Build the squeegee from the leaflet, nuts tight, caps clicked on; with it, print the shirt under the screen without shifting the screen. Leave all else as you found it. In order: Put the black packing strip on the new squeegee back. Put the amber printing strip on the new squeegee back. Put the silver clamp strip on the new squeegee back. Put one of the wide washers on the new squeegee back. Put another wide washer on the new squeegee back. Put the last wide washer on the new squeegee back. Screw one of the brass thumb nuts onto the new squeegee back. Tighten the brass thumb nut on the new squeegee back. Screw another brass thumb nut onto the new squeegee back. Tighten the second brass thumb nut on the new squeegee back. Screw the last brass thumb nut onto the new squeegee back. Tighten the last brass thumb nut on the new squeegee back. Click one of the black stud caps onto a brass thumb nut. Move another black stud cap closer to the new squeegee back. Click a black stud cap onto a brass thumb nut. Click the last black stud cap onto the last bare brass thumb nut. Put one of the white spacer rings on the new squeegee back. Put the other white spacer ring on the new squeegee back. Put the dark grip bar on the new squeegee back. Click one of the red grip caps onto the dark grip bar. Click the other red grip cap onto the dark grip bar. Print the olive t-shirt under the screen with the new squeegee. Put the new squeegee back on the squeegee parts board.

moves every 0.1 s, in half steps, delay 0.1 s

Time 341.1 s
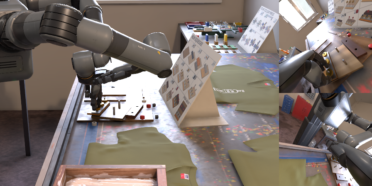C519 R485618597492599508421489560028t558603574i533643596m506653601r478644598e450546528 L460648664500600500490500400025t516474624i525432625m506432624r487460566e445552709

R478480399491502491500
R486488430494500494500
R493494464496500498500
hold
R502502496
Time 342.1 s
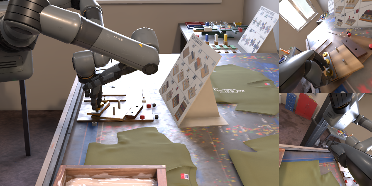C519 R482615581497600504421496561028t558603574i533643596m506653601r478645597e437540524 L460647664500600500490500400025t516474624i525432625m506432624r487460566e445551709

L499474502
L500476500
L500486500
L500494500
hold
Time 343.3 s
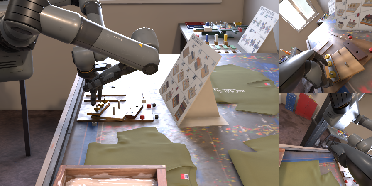C519 R482615581497600504421496561028t558603574i533643596m506653601r478645597e437540524 L460642664500600500491500400047t516495626i527410627m506453601r487460566e444548710

Li501490497
Lm500499494
hold
L499500502t499498500i499507501
L501500507500496500500t500493501i499513501
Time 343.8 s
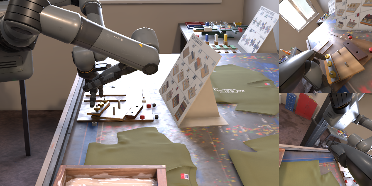C519 R482615581497600504421496561028t558603574i533643596m506653601r478645597e437540524 L460642664500600500490500400070t517512622i529395624m506456576r487460566e444548710

L502498517500490500500t500488501i499515501
L504494546497474501500t500485501i499513500
L507490575497458501500t500486500i499513500
L510488602495442502500t500486500i499512500
L512490614495434502500t500486500i499512500
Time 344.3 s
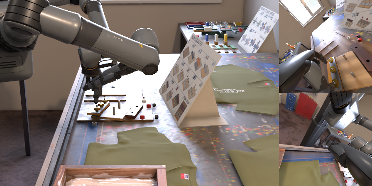C519 R482615581497600504421495561028t558603574i533643596m506653601r478645597e437540524 L462641676500600498514498401041t517494623i527417625m506456575r487460566e439548723

L513494621496430503500t500487500i499512500
L511500620497430505500t500490500i499512500
L511504620495430504500t500493500i500505500e451510560
L511508620495432504500t500493500i500505500
L513510621496432507500t500499500i500504499m500500499
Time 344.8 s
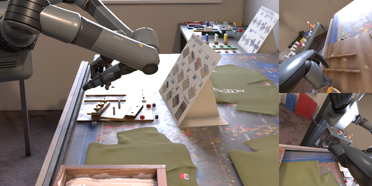C519 R482615581497600504421495561028t558603574i533643596m506653601r478645597e437540524 L466640708500600493572495430018t517478623i525432625m506456575r487460566e425550742

L511514616496434507500t501489497i499516495m500500497r500500498
L511518609497438505500t500498500i500501500m500500499r500500501
L509522603497440505500t500495499i500503499r500499500
L509524596497444505500t501485496i499510496m500500498r500499498
L510526590497448505500t499502501i500497501m500500501r500500501
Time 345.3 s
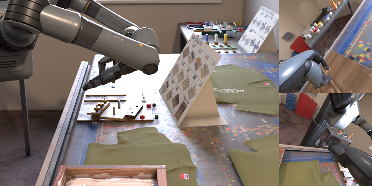C519 R482615581497600504421496561028t558603574i533643596m506653601r478645597e437540524 L469645738499599488598499483007t517471622i525440623m506456574r487459566e420559749

L510526581499452506500t500495500i500503500m500500499r500500499
L508522568500460504500t499508503i501488504m500500502r500501502
L504514543499476502500r500500501
L502506522500488500500
hold
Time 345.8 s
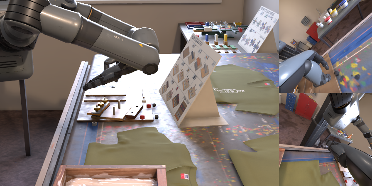C519 R482615581497600503421496561028t558603574i533643596m506653601r478645597e437540524 L472650755499599485598504517008t517471624i525436625m506456575r487460567e421569747

Lt500501500
hold
L500500500500500500500
hold
L500500500
hold
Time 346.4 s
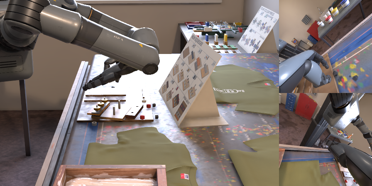C519 R482615581497600504421496561028t558603574i533643596m506653601r478645597e437540524 L472650755499599486598504518010t517472624i525435625m506456575r487460567e421569747

hold
L500506504
L500512509
L500524512
L502530513
L500530509
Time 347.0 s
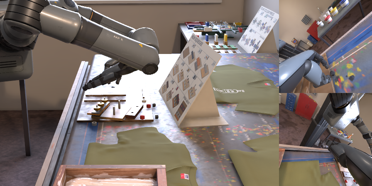C519 R482615581497600504421496561028t558603574i533643596m506653601r478645597e437540524 L472655757499599486598504518010t517472624i525435625m506456575r487460567e423573745

L501524503
L500514500
L499508497t500497500i500503500
Lt500495500i499505500
Lt500495500i499506500
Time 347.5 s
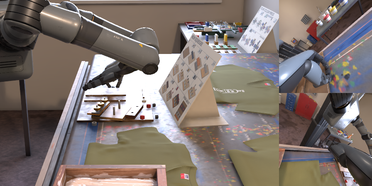C519 R482615581497600504421496561028t558603574i533643596m506653601r478645597e437540524 L472658758499599486598503518008t517471624i525437625m506456575r487460567e424576744

Lt500494500i500506500
Lt500494500i499506500
Lt500493500i499506500
Lt501495499i500503499
Lt501491497i500506497m500500498r500500498
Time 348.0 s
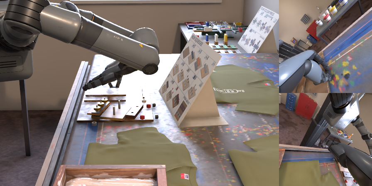C519 R482615581497600504421496561028t558603574i533643596m506653601r478645597e437540524 L472658758500599486598503518003t516469625i524443626m506456575r487460567e424576744

Lt501490496i499507496m500500497r500500497
L498504499t501488497i499509497
Lm500500497r500500497
Lm500500497r500500497
Lm500500497r500500497
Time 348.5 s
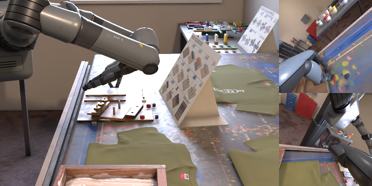C519 R482615581497600504421496561028t558603574i533643596m506653601r478645597e437540524 L472658758500599486598503518001t516467624i524444625m506456570r487460563e424576744

hold
L496500498m500500497r500500497
L497496496
L498480487
L498464474t503491497m500500497r500499499
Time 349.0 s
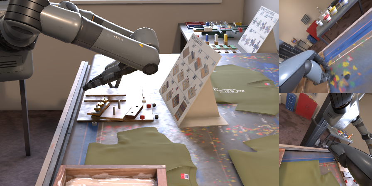C519 R482615581497600503421496561028t558603574i533643596m506653601r478645597e437540524 L472657757499599486598503518001t516467624i524443625m506456567r487460559e423574745

L497448448t502490497r500499499
L495440426r500499499
Re498500499 L492436416t500496499i500503499r500499499e481444517
L490440410t499502501i500498501m500500511r500501509
L492448407499498502500t500499501i500501501
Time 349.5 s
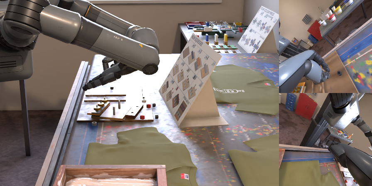C519 R482615581497600504421495561028t558603574i533643596m506653601r478645597e437540524 L470642738500599487598503518000t517461623i524449624m506456566r487459559e418561750

L492458402t500498501i500501501m500500509
L492474395t500496500
L489488391t501497499i500503499
L490496394t501493497i499508497m500500497r500500498
L494498437t501496499i500505499r500500497
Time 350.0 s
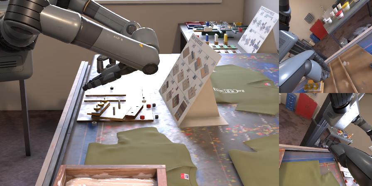C519 R482615581497600504421496561028t558603574i533643596m506653601r478645597e437540524 L467636711499599487598503519000t517460623i524449625m506456575r487460567e420558748

Lm500500497r500500497
L502500501m500500497r500500497
L501500503m500500497r500500497
Li500505499r500499498
hold
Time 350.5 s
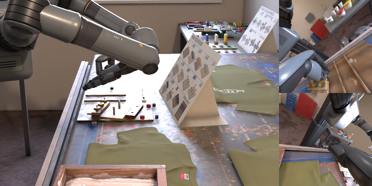C519 R482615581497600503421496561028t558603574i533643596m506653601r478645597e437540524 L467635708499599486598504519000t516460624i524449625m506456570r487459562e420558748

Li500504499
Lt501501499i500497500m500500502r500501502
Lt500509500i501488501m500500504r500501504
Lt500512500i501485500m500500505r500501505
Lt500510500
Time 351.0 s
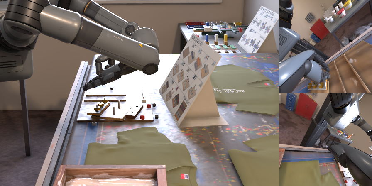C519 R482615581497600504421496561028t558603574i533643596m506653601r478645597e437540524 L467635708499599486598504519002t516467624i525441625m506456573r487460565e420558748

Lm500500502
Li500498500
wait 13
Lt500501500i500499500
Lt500508502i501491502m500499508
Lt500521502i502476502m500492527
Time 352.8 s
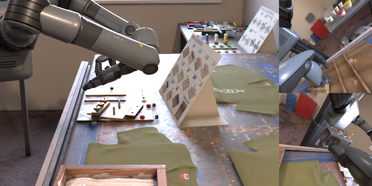C519 R482615581497600504421496561028t558603574i533643596m506653601r478645597e437540524 L467635708499599486598504519011t516472623i525434625m506456575r487460567e420558748

Lt500532500i503469500m500465545
Lt501533497i503472497m500443540
Li502482496m500452522
Li501490497m500470503
Lm500486499
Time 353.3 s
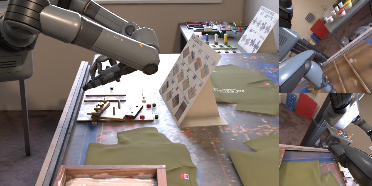C519 R482615581497600504421496561028t558603574i533643596m506653601r478645597e437540524 L467635708499599486598504519094t517511623i529397624m506403625r487460567e420558748

Li500498500
Lt500497501i499509501m500506500
L501498507t500491501i499515501m500513500
L503496520503500499500t500489501i499515501m500512500
L504494546505500498500t499489500i499512500m500512500
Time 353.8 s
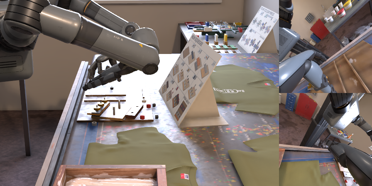C519 R482615581497600504421496561028t558603574i533643596m506653601r478645597e437540524 L467635709499599486598504519085t517507623i528406624m506404624r487460567e420557748

L507496570509500500500t499489500i499513500m500512500
L509504592511500501500t500486500i499512500m500512500
L510516602512500500500t500486500i499512500m500512500
L510532597510500499500t500488500i499512500m500512500
L509542583510500499500t500489500i499512500m500512500
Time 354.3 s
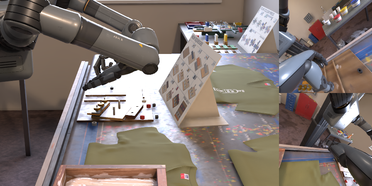C519 R482615581497600504421496561028t558603574i533643596m506653601r478645597e437540524 L470637731500600494598501519048t517488623i526424625m506422624r487460567e418558750

L505546565509500500500t500490500i499507500m500512500
L505540549507500499500t500490500i500505500m500505500
L502526529t500491500i500503500m500505500
L500512512t500499500i500503500m500502500r500500499
Lt500501500i500501500m500501500r500499500
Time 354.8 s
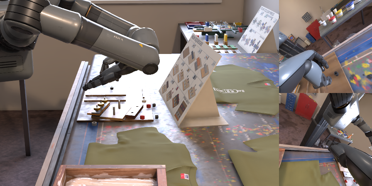C519 R482615581497600504421496561028t558603574i533643596m506653601r478645597e437540524 L471646745500600499598500520022t517473624i525435625m506434625r487460567e420563748

L500500500t500497500m500501500r500500501
Lt500496499i500502499m500502499r500500499
Lt500499500i500501500m500501500r500501500
Lt500499500
Lt500496500i500501500m500501500r500500499
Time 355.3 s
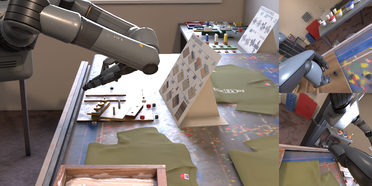C519 R482615581497600504421496561028t558603574i533643596m506653601r478645597e437540524 L472646745500600500598500520019t517472623i525437625m506436624r487460566e420563748

Lt500498500i500499500m500499500r500499500
Lm500499500
Lm500499500r500500501
hold
L499502502
L499508506
L499516511
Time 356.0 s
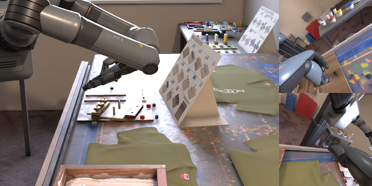C519 R482615581497600504421496561028t558603574i533643596m506653601r478645597e437540524 L471647745500600500598500520018t517470623i525436625m506436624r487460567e420563748

L498526517
L498532520
L498530512
L498524504
L500514500
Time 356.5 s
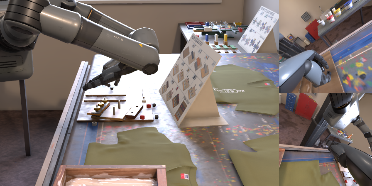C519 R482615581497600503421496561028t558603574i533643596m506653601r478645597e437540524 L471654749500600499598500520018t517470623i525436625m506436624r487460567e421568747

L500508500t500497500i500504500m500503500
L500504500t500496500i500505500m500504500
Lm500504500
Lt500496500i500505500m500505500
Li500505500m500505500
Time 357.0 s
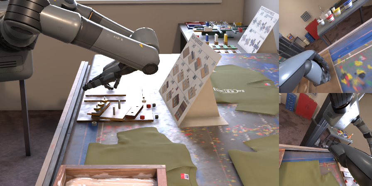C519 R482615581497600504421496561028t558603574i533643596m506653601r478645597e437540524 L471655749500600500598500520010t517467623i525440625m506440624r487460567e421569747

Lt500501500i500502500m500505500
Lt500497499i500501499m500500499
Lt501492497i500502498m500501498r500500498
Lt501488496i500503498m500502498r500500497
Lt501491498
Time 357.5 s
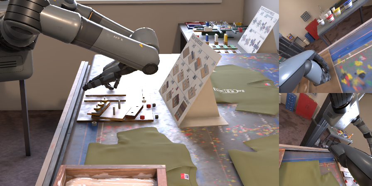C519 R482615581497600504421496561028t558603574i533643596m506653601r478645597e437540524 L471655749500600500598500520007t517465623i524442624m506441624r487460566e421569747

Lt500493498r500500497
Li500504499m500504498r500500497
hold
Lr500500497
hold
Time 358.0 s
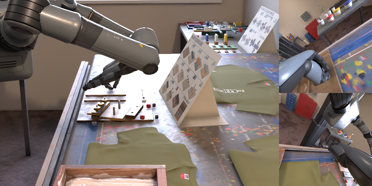C519 R482615581497600504421496561028t558603574i533643596m506653601r478645597e437540524 L471655749500600500598500520006t517464623i524442624m506441624r487460561e421569747

hold
L500496500r500499497
L499490497
L498478487
L498468471500502500500
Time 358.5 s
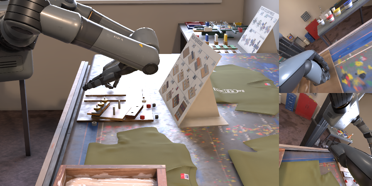C519 R482615581497600504421496561028t558603574i533643596m506653601r478645597e437540524 L471653748500600500598500519006t517464623i524443624m506441624r487459557e421567748

L496460445r500498499
Re500500500 L493458421500502500500e498464504
L493458405500502500500
L492462399t500492498m500505498
L492470395499502502500
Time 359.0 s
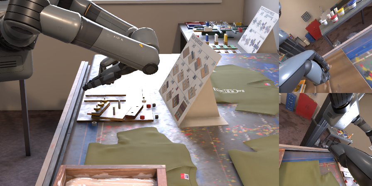C519 R482615581497600504421496561028t558603574i533643596m506653601r478645597e437540524 L469643727501600500598499518006t517464623i524443624m506441624r486457556e420559748

L492476395
L490484394499502502500
L491488392500504500500
L489490391t500495498i500503499m500503499
L490492394497502501500e535500467
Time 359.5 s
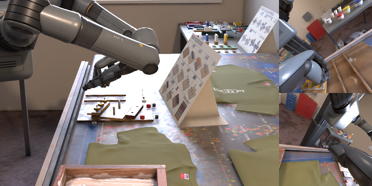C519 R482615581497600503421496561028t558603574i533643596m506653601r478645597e437540524 L466638698500600501599500515006t517464623i524442624m506441624r486457556e427558742

L492498402497502501500i500502500
L492504407
L492508411500502500500i500503499
L492510416t500495499
L493510425498502499500
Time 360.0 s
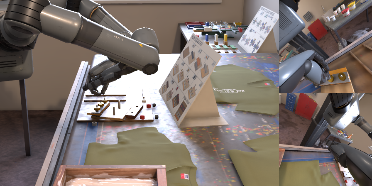C519 R482615581497600503421496561028t558603574i533643596m506653601r478645597e437540524 L463639673500600501599500513006t517465623i524443624m506441624r486457556e436561731

L493508442
L497504464i500502500
L500502484
hold
hold
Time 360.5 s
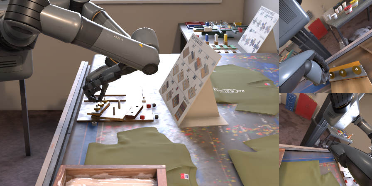C519 R482615581497600504421496561028t558603574i533643596m506653601r478645597e437540524 L462641664500600500599500513006t517465623i524442625m506441624r486457556e439563726

hold
hold
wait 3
L498502499502500501500
L498504499504500502500
L499510497507500504500
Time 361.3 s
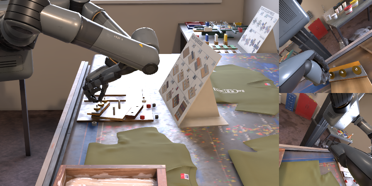C519 R482615581497600504421496561028t558603574i533643596m506653601r478645597e437540524 L462641664499600501599501513006t517465623i524442625m506441624r486457556e439563726

L501512498511500504500
L501512498510500503500
hold
L500504500502500501500
hold
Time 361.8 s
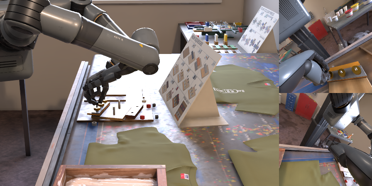C519 R482615581497600504421496561028t558603574i533643596m506653601r478645597e437540524 L462643664497600507599502513006t517465623i524442625m506441624r486457556e441564722

hold
Lt500494498i500503498
Lt500493498i500504498m500504498
Lt501492497
hold
